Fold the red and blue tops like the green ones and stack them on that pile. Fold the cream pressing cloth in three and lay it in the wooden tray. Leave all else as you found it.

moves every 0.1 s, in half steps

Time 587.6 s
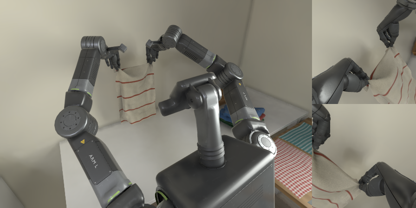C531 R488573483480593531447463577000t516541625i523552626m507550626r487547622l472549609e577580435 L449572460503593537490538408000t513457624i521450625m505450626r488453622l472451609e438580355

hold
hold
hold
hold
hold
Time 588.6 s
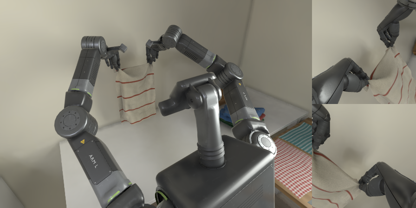C531 R489573483480593531447463577000t516541625i523552626m507550626r487547622l472549609e577580435 L449572460503593537492537408000t513457624i521450625m505450626r488453622l472451609e438580355

R506492499 L497494495500482500500
R506492499 L496494493500478500500
R507490501 L494496494502476499500e500486491
R507490501e503494496 L494494494502474499500e504482491
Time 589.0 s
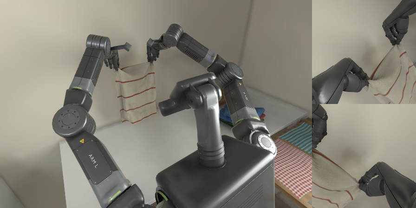C531 R490572483480593531447463577000t516541625i523552626m507550626r487547622l472549609e577580435 L448572459498593538506538408000t513457624i521450625m505450626r488453622l472451609e438578353

R507492501 L493494492500474500500
R508492498501502502500 L496494493500476500500
R506492499 L497496495500480500500
R506494499 L497496495500484500500
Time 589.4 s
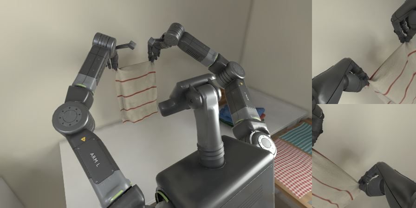C531 R491571484479593531448462577000t516541625i523552626m507550626r487547622l472549609e578579435 L447571459492593537520538409000t513457624i521450626m505449626r488453622l472451609e439575352

L497496495500490500500
hold
R501496497 L498498496500498500500
hold
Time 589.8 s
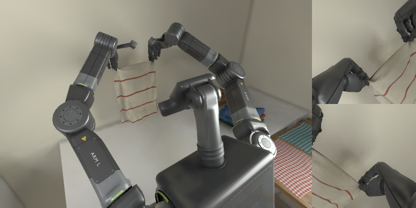C531 R491571484479593531448463577000t516541625i523552626m507550626r487547622l472549609e579579435 L446571459491593537523538410000t514456624i521450626m505449626r488453622l472451609e440574352

hold
hold
hold
hold
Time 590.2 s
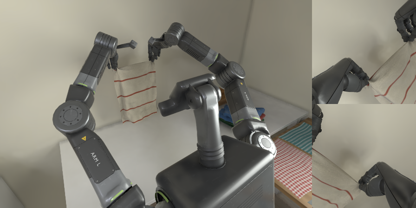C531 R491571484479593531448463577000t516541625i523552626m507550626r487547622l472549609e578579435 L446571459491593537523538410000t513456624i521450626m505449626r488453622l472451609e440574352

hold
hold
hold
hold
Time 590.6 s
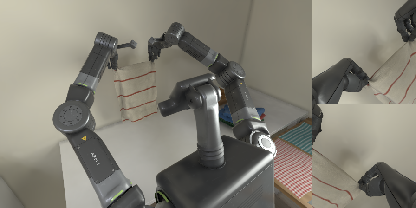C531 R491571484479593531448463577000t516541625i523552626m507550626r487547622l472549609e578579435 L446571459491593537523538410000t513456624i521450626m505449626r488453622l472451609e440574352

hold
hold
hold
hold
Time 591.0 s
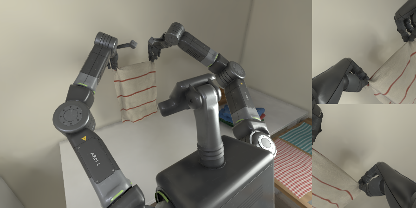C531 R491571484479593531448463577000t516541625i523552626m507550626r487547622l472549609e578579435 L446571459491593537523538410000t513456624i521450626m505449626r488453622l472451609e440574352

hold
hold
hold
hold
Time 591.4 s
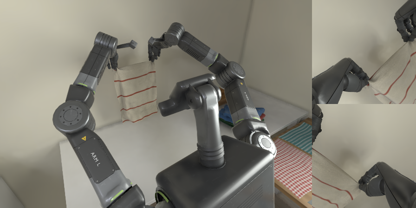C531 R491571484479593531448463577000t516541625i523552626m507550626r487547622l472549609e578579435 L446571459491593537523538410000t513456624i521450626m505449626r488453622l472451609e440574352

hold
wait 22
R500512496499498498500 L503512496498500501500
R502524495496498497500 L503526494496500500500
R502532492 L505534493
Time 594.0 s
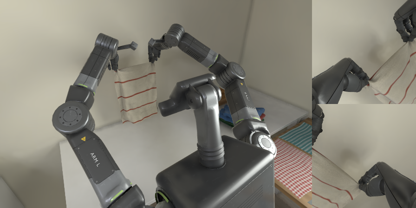C531 R491573483480593530447464577000t516541625i523552626m507550626r487547622l472549609e579580435 L447573458491593535523536410000t513456624i521450626m505449626r488453622l472451609e439575352

R503528489496500497500 L504530491495498498500
R507526483496500497500 L508524485495498498500
R509522479495500496500 L512522480493500499500
R514520472495500496500 L515522474495500498500
